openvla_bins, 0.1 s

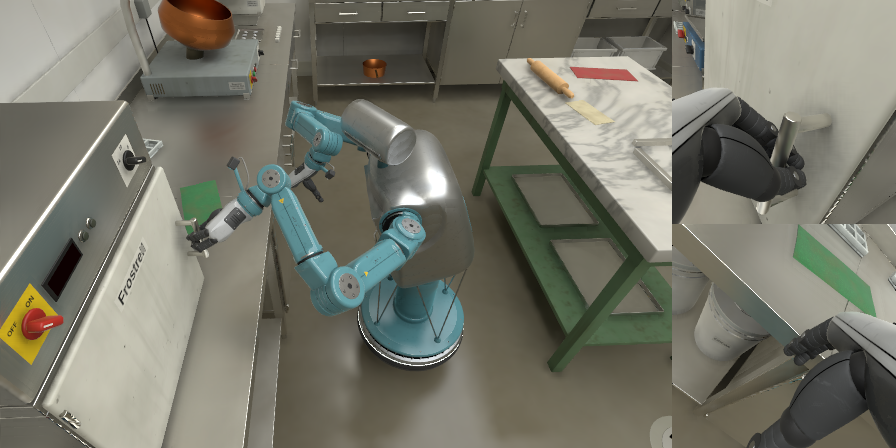R -107 -73 1264, 11 71 70, -99 10 5, 96, tips 15 -12 123, 21 106 124, 4 106 125. L -321 29 903, -81 31 50, 17 -69 71, 0, tips 15 -39 125, 21 -52 126, 4 -53 126. Camera 1749, -1 -72 -70

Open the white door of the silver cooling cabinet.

128 128 128 128 128 128 255 128 128 128 128 128 128 128 128 128 132 128 128 128 130 130 0 128 123 126 127 132 126 128 128 127
